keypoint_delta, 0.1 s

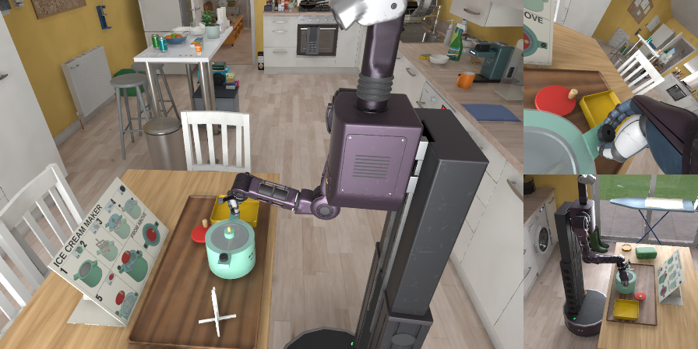R -117 803 958, 1 100 0, -36 0 93, 25, tips 12 20 104, 20 58 105, 5 58 105, -8 34 55, -18 33 50. Base. Camera 956, -1 56 83, 100 2 0

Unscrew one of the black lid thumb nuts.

R500500500498500505502500494t500502500i501500500m500495500r500500499l500500500
